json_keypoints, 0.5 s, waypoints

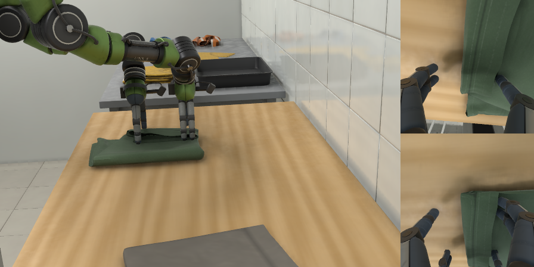R 512 39 32, 0 2 -100, -15 -99 -2, 106, tips 0 -62 145, 12 61 146, -12 61 146. L 377 63 30, 0 2 -100, -16 -99 -2, 106, tips 0 62 145, 12 -61 147, -12 -61 147. Base. Camera 253 -1423 500, 19 93 -31, 98 -21 -5
{"right": {"points": [511.5, 37.1, 152.4, 521.6, 101.5, 33.5, 502.4, -23.4, 31.3], "thumb": [0.0, -62.3, 145.3], "index": [11.5, 61.4, 146.3], "middle": [-11.5, 61.0, 146.4]}, "left": {"points": [376.4, 61.2, 150.0, 366.6, 1.0, 28.9, 386.5, 125.6, 31.1], "thumb": [0.0, 62.4, 145.4], "index": [11.5, -60.9, 146.8], "middle": [-11.5, -60.9, 146.5]}, "base": [0.0, 0.0, 0.000]}

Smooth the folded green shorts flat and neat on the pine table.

{"right": {"points": [516.0, 68.1, 152.4, 525.7, 129.1, 31.7, 506.4, 4.5, 33.1], "thumb": [0.0, -62.4, 145.3], "index": [11.5, 61.2, 146.3], "middle": [-11.5, 61.2, 146.1]}, "left": {"points": [381.1, 92.2, 150.0, 370.7, 28.9, 30.6, 390.5, 153.2, 29.3], "thumb": [0.0, 61.8, 145.3], "index": [11.5, -60.7, 146.1], "middle": [-11.5, -61.0, 146.4]}, "base": [-0.1, -0.3, 0.000]}
